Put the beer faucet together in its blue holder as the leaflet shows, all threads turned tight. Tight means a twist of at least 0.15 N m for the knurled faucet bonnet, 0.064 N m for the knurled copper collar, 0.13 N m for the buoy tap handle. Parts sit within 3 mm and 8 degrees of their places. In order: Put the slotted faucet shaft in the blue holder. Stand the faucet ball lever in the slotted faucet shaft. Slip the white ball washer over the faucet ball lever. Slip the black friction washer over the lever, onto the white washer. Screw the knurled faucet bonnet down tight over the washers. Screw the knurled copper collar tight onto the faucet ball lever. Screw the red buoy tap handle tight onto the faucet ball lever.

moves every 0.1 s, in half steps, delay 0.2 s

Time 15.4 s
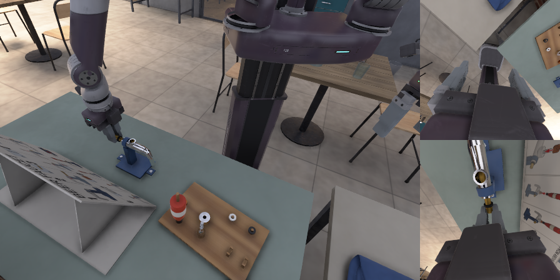C544 R439621372505600508455509411013e465502381 L611570335500600500401500487094e618456376

R511498498
R512498496
R512498496
R512498496
R511496498
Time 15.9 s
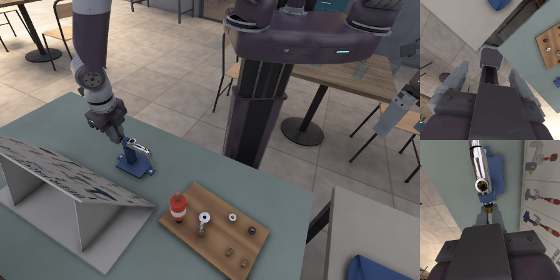C544 R442621371505600508455509411013e466501379 L611570335500600500401500487094e618456376

R501498502500500500500
hold
hold
hold
hold
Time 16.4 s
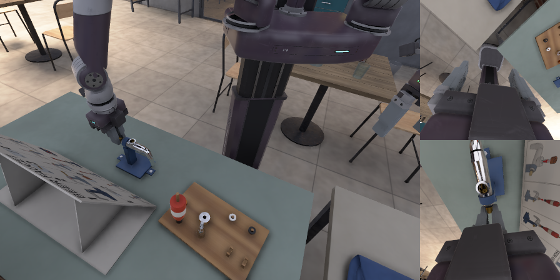C544 R442621370505600508455509411013e466501379 L612570335500600500401500487094e618456376

R502498503500500500512
hold
hold
hold
hold
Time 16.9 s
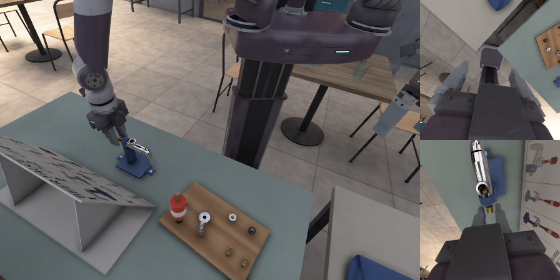C544 R442621371505600508455509411025e466501379 L611570335500600500401500487094e618456376

hold
hold
R502498503
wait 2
R501488502
R501478502
R506460498498504501500
R514448493500508500500
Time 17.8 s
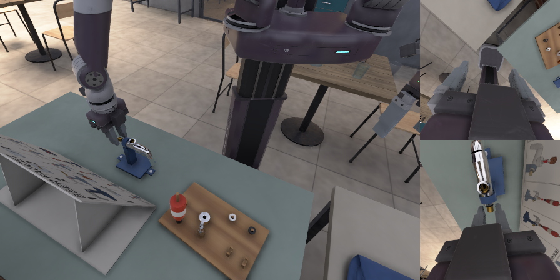C544 R442619371504600508455509411025e466499379 L611570335500600500401500487094e618456376

R527446479501518502500
R543454463499532503503
R559470445499544503500
R571484434499554503500
R578492429498558504500
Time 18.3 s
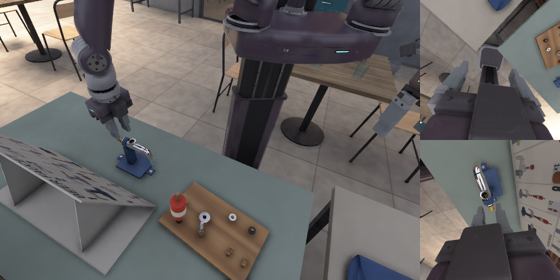C544 R451608363504600507436508424028e474488375 L612570335500600500401500487094e618456376

R579494428498558504500
R581492427498558504500
R581492427498560504500
R578492427497560502500
R578494427498560501503
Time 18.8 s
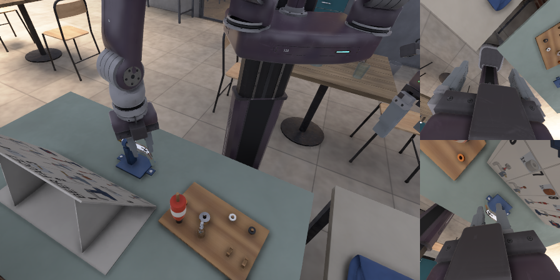C544 R471606343501600505405503468028e488485361 L611570335500600500401500487094e618456376

R580492425497560502500
R581492427496558501500
R581492427496558501500
R578494427496558501500
R574502432497556499500
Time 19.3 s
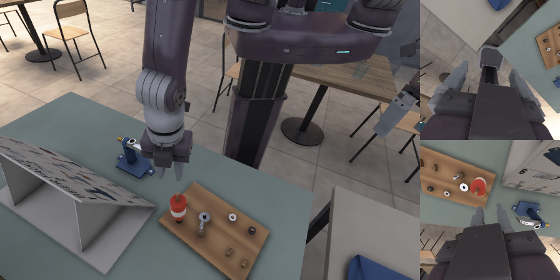C544 R492605323500600503402500521031e504485350 L611570335500600500401500487094e618456376

R566512440497550499500
R549534454497536499500
R533556470497524499500
R515566487497512499500
R506564498
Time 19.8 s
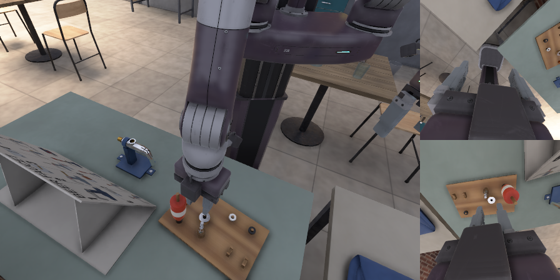C544 R506611309500600501418499557031e515493342 L612570335500600500401500487094e618456376

R501546502
R501528502
R501510502
hold
hold
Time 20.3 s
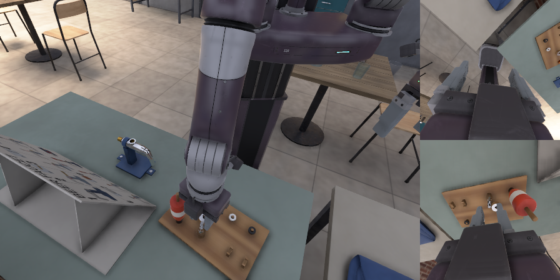C544 R507622309500600501419500558031e515503340 L611570335500600500401500487094e618456376

hold
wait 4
R501508502500500500487
R502518499
R502528499
R503534501
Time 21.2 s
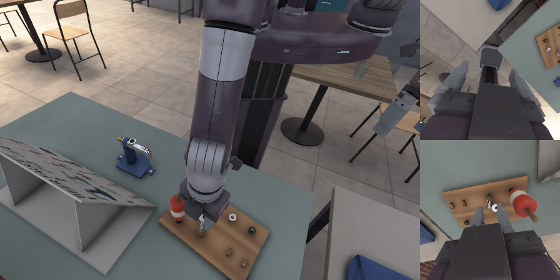C544 R507624309500600501419500558018e515505339 L612570335500600500401500487094e618456376

R502526499
R503514501
R501504502
hold
hold
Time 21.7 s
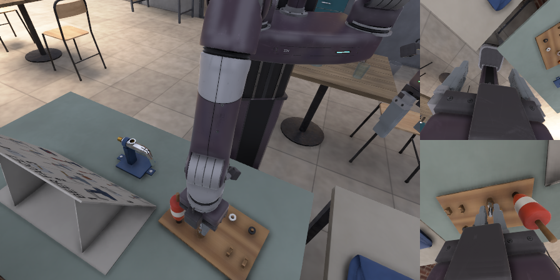C544 R507630308500600501419500558018e515511339 L611570335500600500401500487094e618456376

R502498503501500502482
hold
hold
hold
hold
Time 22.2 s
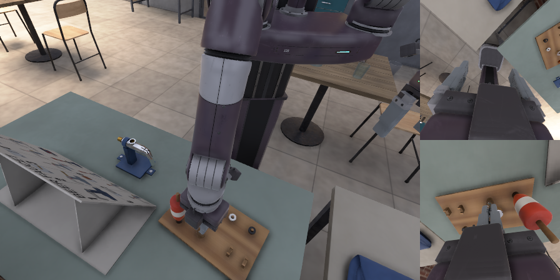C544 R507631308500600501419499558008e515511339 L611570335500600500401500487094e618456376

hold
R501488502
R501474502
R501448502
R501424502
R501404502
R501392504
